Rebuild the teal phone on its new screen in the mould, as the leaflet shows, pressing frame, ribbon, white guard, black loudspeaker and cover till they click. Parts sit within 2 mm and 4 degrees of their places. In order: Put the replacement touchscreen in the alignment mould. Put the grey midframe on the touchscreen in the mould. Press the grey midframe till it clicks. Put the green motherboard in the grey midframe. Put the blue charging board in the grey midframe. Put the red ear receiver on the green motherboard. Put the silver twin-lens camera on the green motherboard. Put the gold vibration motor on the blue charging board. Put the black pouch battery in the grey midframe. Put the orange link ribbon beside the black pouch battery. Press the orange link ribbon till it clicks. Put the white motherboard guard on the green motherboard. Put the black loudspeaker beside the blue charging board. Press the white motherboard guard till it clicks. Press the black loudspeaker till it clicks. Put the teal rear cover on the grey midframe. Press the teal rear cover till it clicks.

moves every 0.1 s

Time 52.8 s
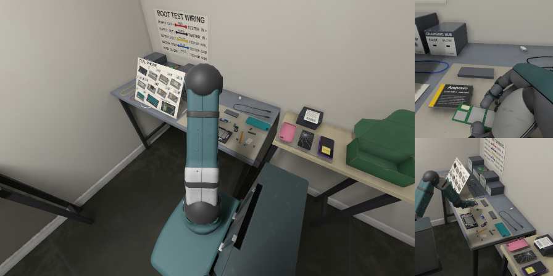C550 R498655436452575545568500573015t516521607i519558609m506544566e503546339 E441550

R563498501500512500500
R563498498500512500500
R563499495500512499500
R563499492500512499500
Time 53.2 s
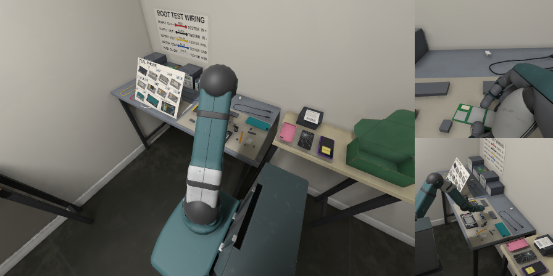C550 R524654436460575552580500560015t516521607i519558609m506544566e512546338 E441550

R563499489500512499500
R563498486500512499500
R562498484500512500500
R561498481500512500500
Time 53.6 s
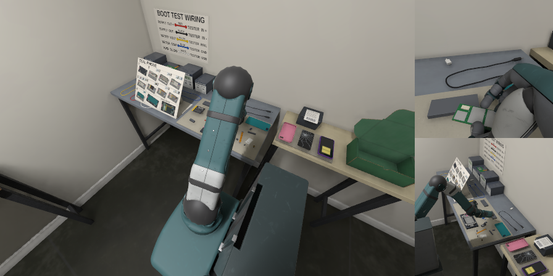C550 R550653431470575559589500546015t516521607i519558609m506544566e521546336 E441550

R560499479500512499500
R559499476500512499500
R558499473500512500500
R557498471500512500500
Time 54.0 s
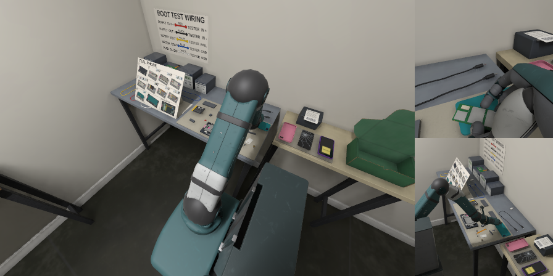C550 R575653422480575563596500530015t516521607i519558609m506544566e530546332 E441550

R556498469500511499500
R554498466500511499500
R553498464500512500500
R550498462500512500500
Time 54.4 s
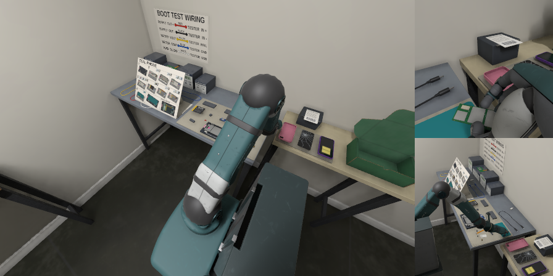C550 R598652408491575566599500513015t516521607i519558609m506544566e537546327 E441550

R546499463499511500500
R536499469499508500500
R525500477500506499500
R513500487500503499500
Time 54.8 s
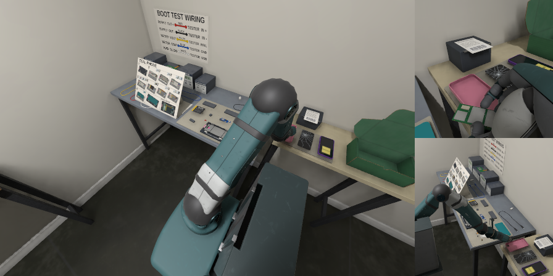C550 R611652397499575566600500502015t516521607i519558609m506544566e542546322 E441550

R505500495
hold
hold
hold
B506500505
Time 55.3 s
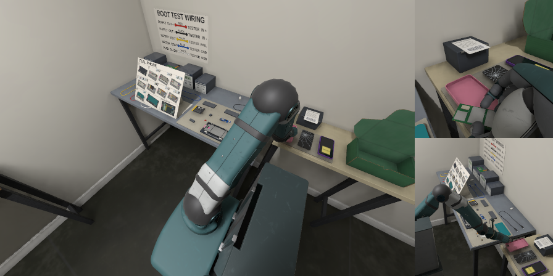C550 R612652397499575566600500502015t516521607i519558609m506544566e543546321 E441550

B517500513
B529501523
B540501533
R499500500 B549502539
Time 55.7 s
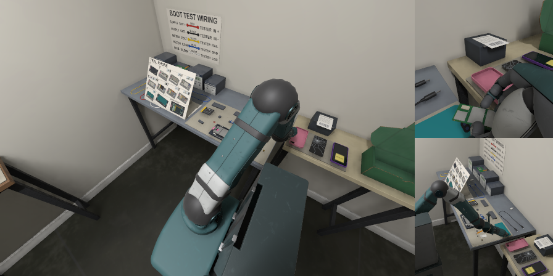C550 R612652397499575566600500502015t516521607i519558609m506544566e542547322 E441550

B557502545
B562503549
B565503552
R499499500 B566503552
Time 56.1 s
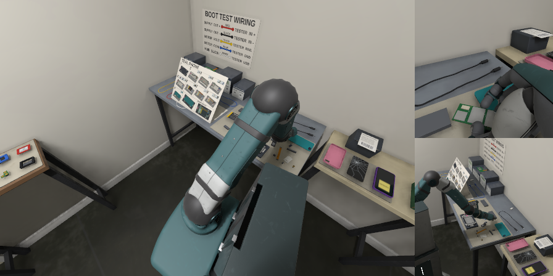C550 R612652397499575566600500502015t516521607i519558609m506544566e543547321 E441550

B565503550
B560503548
R500500500 B554502542
B546502535
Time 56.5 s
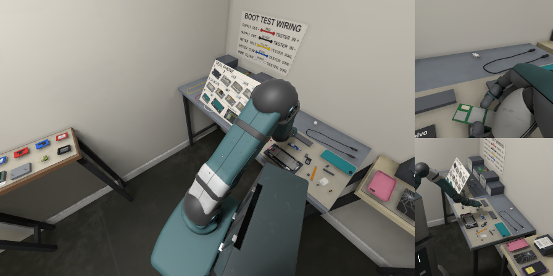C550 R612652397499575566600500502015t516521607i519558609m506544566e543546321 E441550

B536501528
R501500499 B525501519
B513501509
B505501500
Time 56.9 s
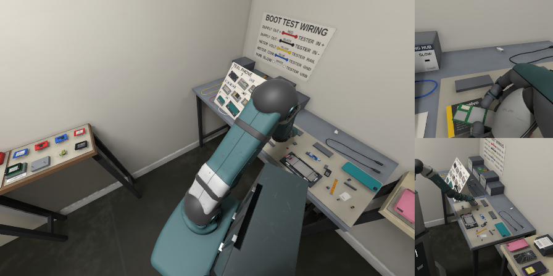C550 R612652396499575566600500502015t516521607i519558609m506544566e543546321 E441550

B506500492
B512500483
B518500474
R500500500 B524500465
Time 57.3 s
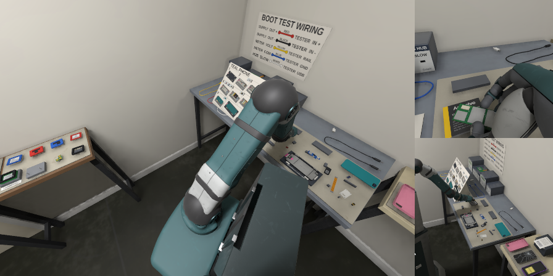C550 R612652397499575566600500502015t516521607i519558609m506544566e543546321 E441550

B531499457
R500500500 B536499449
B541498443
B546498436
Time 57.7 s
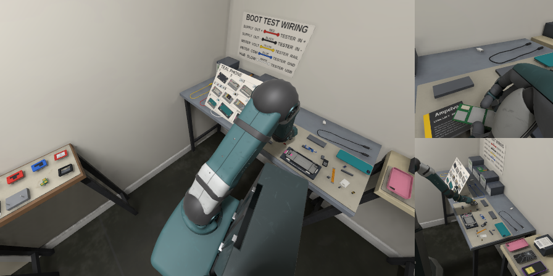C550 R612652397499575566600500502015t516521607i519558609m506544566e543547322 E441550

R500500499 B550497430
B553496425
R501500499 B556496421
B559496420
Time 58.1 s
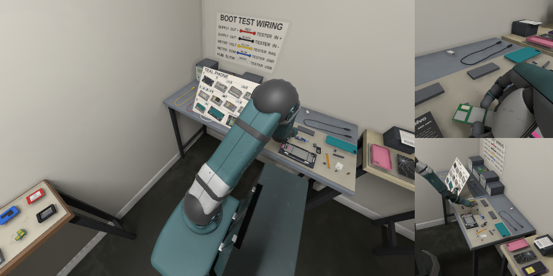C550 R612652396499575566600500502015t516521607i519558609m506544566e543546322 E441550

B560495418
B561495415
R501500500 B562495416
B562495417
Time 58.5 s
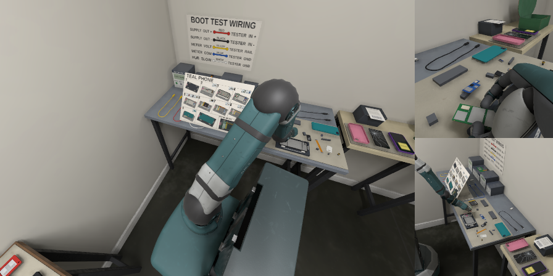C550 R612652396499575566600500502015t516521607i519558609m506544566e543547322 E441550

B560495418
B558495421
B556495425
B554496429
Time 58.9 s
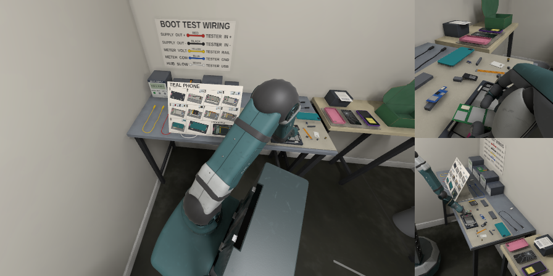C550 R613652396499575566600500502015t516521607i519558609m506544566e543547321 E441550

R500500500 B551496435
B547497439
B542497445
R500500500 B536497451
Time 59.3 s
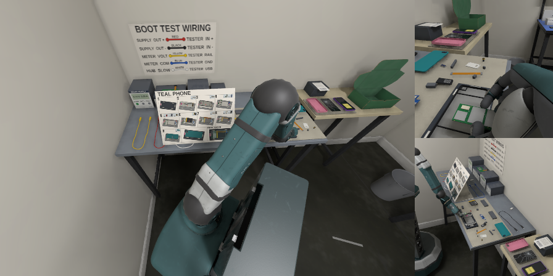C550 R613652396499575566600500502015t516521607i519558609m506544566e543546321 E441550

B531498459
B525498469
R500500500 B520499476
R500500500 B514499482
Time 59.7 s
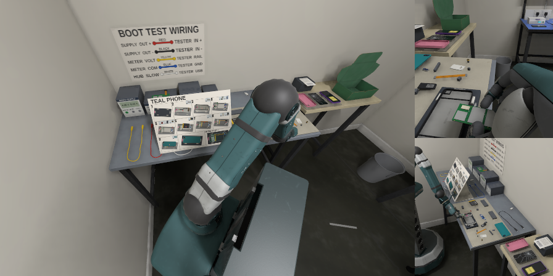C550 R612652396499575566600500502015t516521607i519558609m506544566e543546321 E441550

R500500501 B507499490
hold
hold
hold
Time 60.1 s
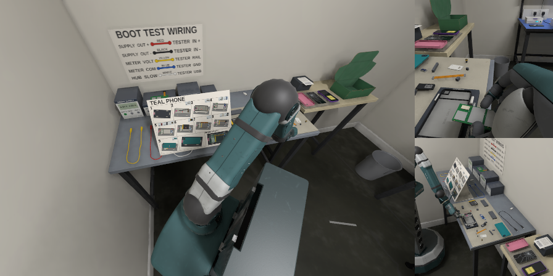C550 R612652397499575566600500502015t516521607i519558609m506544566e543547322 E441550

hold
hold
hold
hold
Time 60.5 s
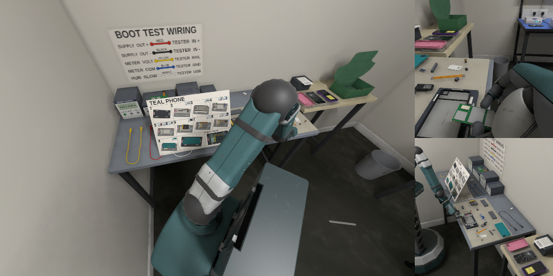C550 R612652397499575566600500502015t516521607i519558609m506544566e543547321 E441550

hold
R493502511499497500500
R484506524499494500500
R477511533499492500500
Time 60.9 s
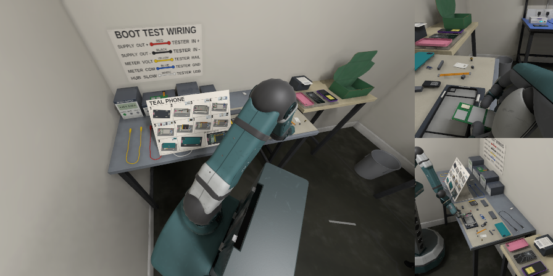C550 R609653401496576565600500506015t516521607i519558609m506544566e542548324 E441550

R475515535498491500500
R482518523
R493518509500498500500
R499511502
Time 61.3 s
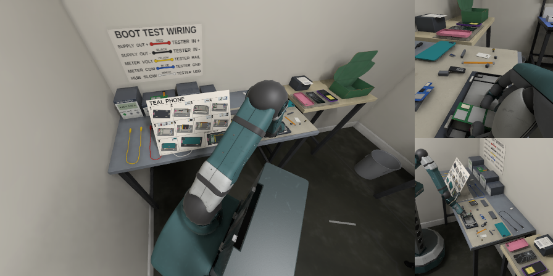C550 R602660411491577563599500514015t516521607i519558609m506544566e543552330 E441550

hold
R499500500
hold
R500500500
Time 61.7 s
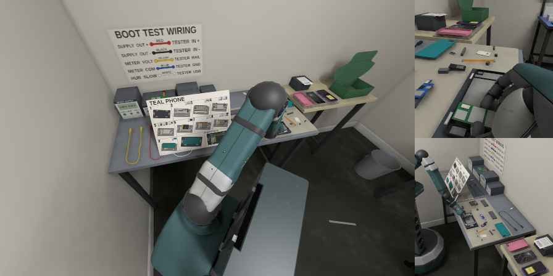C550 R601661411491577563599500514015t516521607i519558609m506544566e543553331 E441550

R500500502498500501500
R499500502497499503500
R499502502
R499504501499500501500
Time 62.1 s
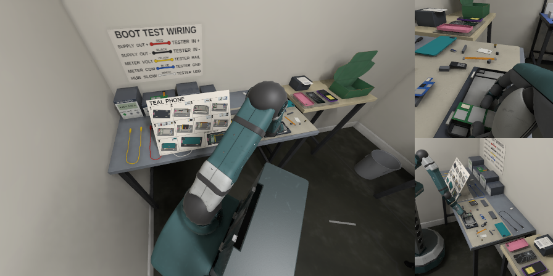C550 R601662412489579561599503515015t516521607i519558609m506544566e543553331 E441550

R500504500
hold
R500500500
hold
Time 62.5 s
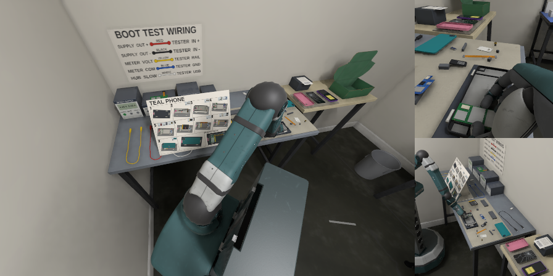C550 R601663412488579561599503515015t516521607i519558609m506544566e543554332 E441550

hold
hold
Rt500501499i500498499
Rt499500500i500499500
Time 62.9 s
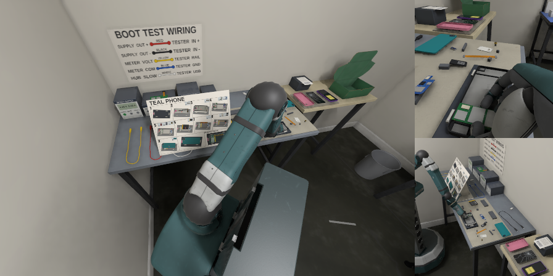C550 R601663412488579561599503515015t516521607i518558609m506544566e543554332 E441550

Rt500498500i500502500
Rt498496501i500504500
Rt500496500
hold
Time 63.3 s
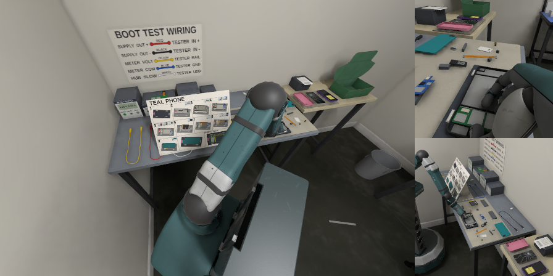C550 R601663412488579561599503515020t516517607i518562609m506544566e543554332 E441550

Rt500498500
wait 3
Rt499499500
R500496498
R499487495
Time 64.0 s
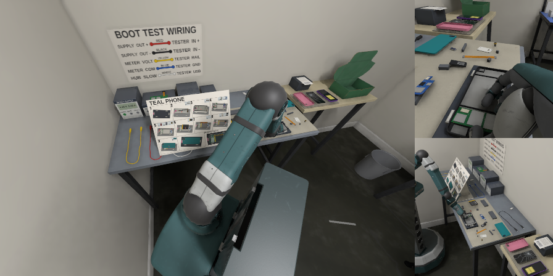C550 R601662411488579560599503515022t515516607i518562609m506544566e543553331 E441550

R497482489499500500500t500502500i499506500m500500502
R496482483499500499500t501505499i499507499m500500505
R497487484499501499500t502508499m500500506
R498494492m500500505
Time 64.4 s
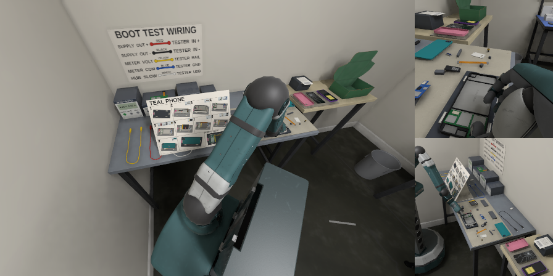C550 R600655405490580560599502514019t517522606i517569608m506543572e540547326 E441550

Rt501504500m500500503
Rm500500502
R500500500500500500500
Rt504502501i499503502m500500502
Rt525515503i499521508m499499515
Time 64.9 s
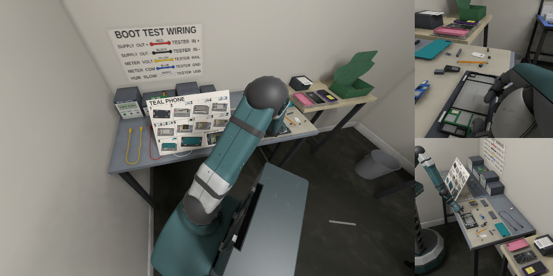C550 R600655405489580560599503514017t518525607i517570608m506543574e540547326 E441550

Rt543534496i501548505m497528545
Rt544551482i504559494m497581544
Rt523558469i508546486m499602515
Rt495550469i509527483m501578487
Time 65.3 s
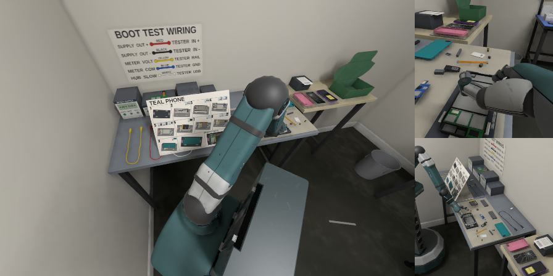C550 R600655405489580560599503514035t570573594i520630608m503614626e540547325 E441550

Rt488531478i506511490
Rt492512491i502501499m500507494
Rt498495503i494478518m499478512
Rt495478513i491445529m499428513
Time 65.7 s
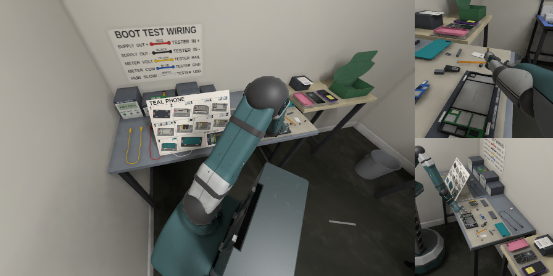C550 R600655405489580560599503514022t559601575i524635605m504642612e540547325 E441550

Rt484464514i493420522m501407483
Rt471456504i498431507m503425456
Rt471464496i501458497m502466458
Rt481477494i500487497
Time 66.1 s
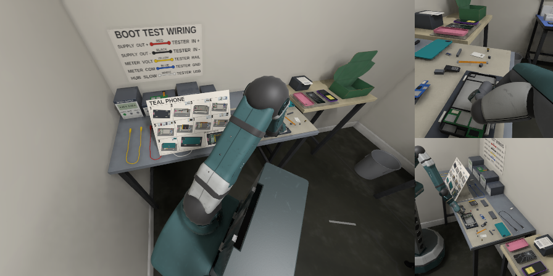C550 R600655405490580560599503514000t533557585i517553626m506545584e540547325 E441550

Rt489488498i500497499m500498493
Rt497497498m500500494
R499500500498497497500t497497498i500496499
R496500500496493493500i500496499
